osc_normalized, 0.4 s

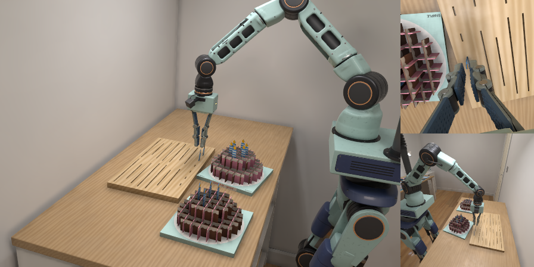R 550 -4 102, 1 -1 -100, 100 -3 1, 10. Base. Camera 212 1281 669, 24 -90 -37, -96 -28 6

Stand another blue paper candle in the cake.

[0.002, -0.006, -0.025, 0.000, 0.000, 0.000, 0.86, 0.000, 0.000, 0.000]
